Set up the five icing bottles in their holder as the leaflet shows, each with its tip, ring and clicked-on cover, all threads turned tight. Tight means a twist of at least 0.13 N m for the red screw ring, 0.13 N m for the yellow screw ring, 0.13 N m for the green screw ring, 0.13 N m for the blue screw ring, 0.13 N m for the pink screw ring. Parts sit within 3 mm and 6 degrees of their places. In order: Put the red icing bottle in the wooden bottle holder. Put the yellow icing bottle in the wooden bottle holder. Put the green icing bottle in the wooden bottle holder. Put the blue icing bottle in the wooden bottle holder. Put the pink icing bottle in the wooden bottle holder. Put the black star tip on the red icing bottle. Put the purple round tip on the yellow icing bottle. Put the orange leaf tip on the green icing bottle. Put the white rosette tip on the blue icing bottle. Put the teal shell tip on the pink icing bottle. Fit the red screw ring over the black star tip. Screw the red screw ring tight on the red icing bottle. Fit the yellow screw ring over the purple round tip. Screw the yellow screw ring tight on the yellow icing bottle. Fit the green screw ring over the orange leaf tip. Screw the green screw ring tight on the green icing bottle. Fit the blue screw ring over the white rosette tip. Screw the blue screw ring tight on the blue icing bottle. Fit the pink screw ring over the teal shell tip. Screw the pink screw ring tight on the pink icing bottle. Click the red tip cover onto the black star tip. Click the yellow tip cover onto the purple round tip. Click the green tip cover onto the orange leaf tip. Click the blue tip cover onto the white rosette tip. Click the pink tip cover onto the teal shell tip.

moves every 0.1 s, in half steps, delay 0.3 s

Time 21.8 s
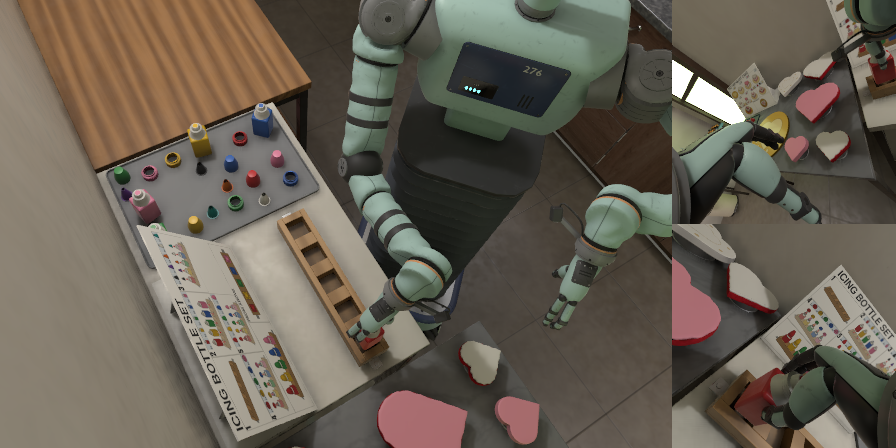C564 R534757318500600500414500449038t512514604i518564605m503565605e527729399 L615723327500600500530500595081t513510603i518411604m503410605e694660346

R498526504
R498522504
R498516502
R498510502
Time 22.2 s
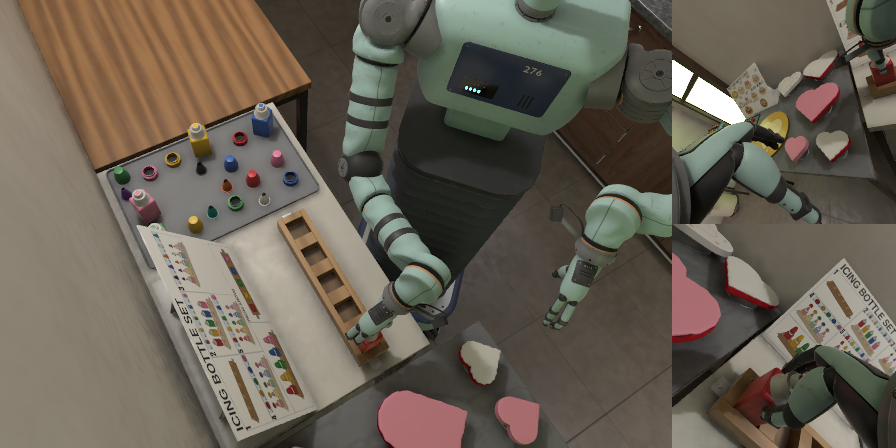C564 R534762318498600500412499452038t513514604i518564605m503565605e527729399 L615723327500600500530500595081t513510603i518411604m503410605e694660346

hold
hold
R500496502
Re494496494
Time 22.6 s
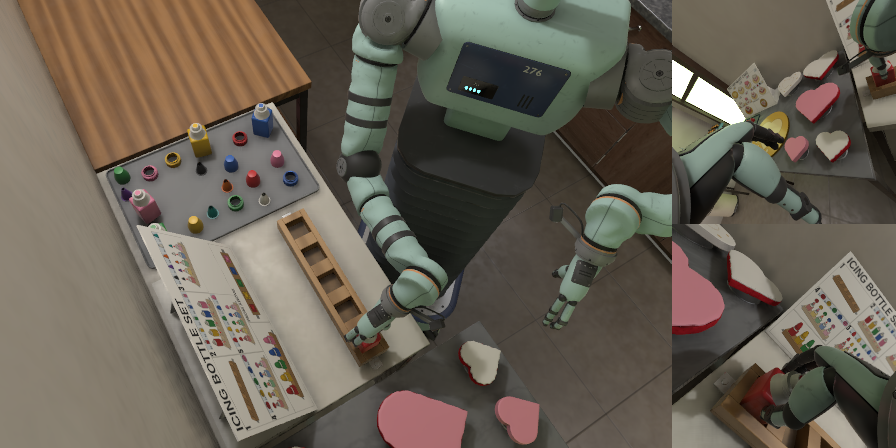C564 R533766318498600500412499452038t513514604i518564605m503565605e527730399 L615723327500600500530500595081t513510603i518411604m503410605e694660346

hold
hold
Rt501516497i500489498m501495499
Rt500505500i500496500m500498500
Rt500499500i500501500m500501500
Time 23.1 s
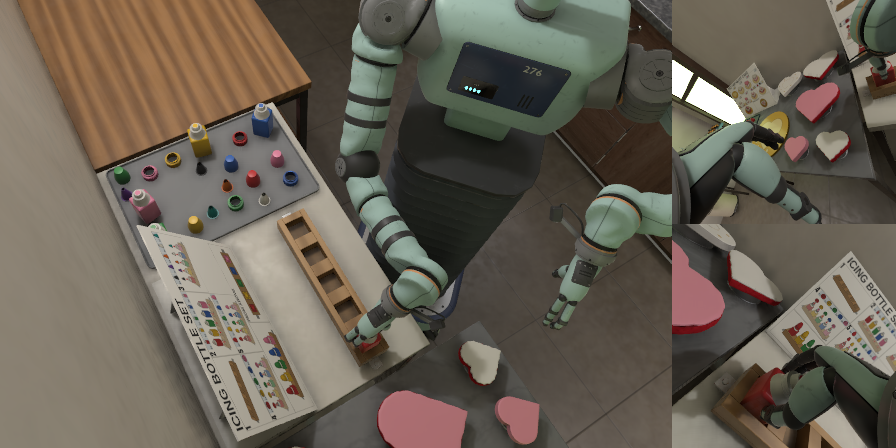C564 R534766318499600500412499452038t513514604i518564605m503565605e526729399 L615723327500600500530500595081t513510603i518411604m503410605e694660346

Rt500499500i500501500
Rt500499500i500502500m500502500
Rt500498500i500502500m500503500
Rt500494500i500505500m500506500
Ri500506500
